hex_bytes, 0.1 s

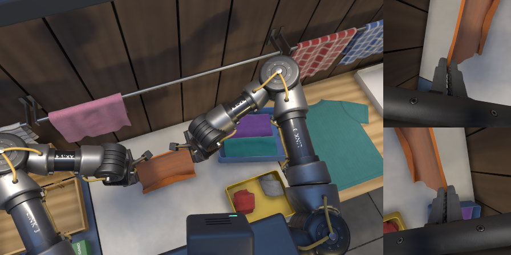R -6 977 373, -26 91 32, -30 -39 87, 3. L -204 977 304, 1 91 41, 30 39 -87, 4. Camera 1284, 0 91 42, 100 0 0

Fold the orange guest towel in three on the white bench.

8148D27AD79A8107F5FFF7F872A7AB8497FA80BF17
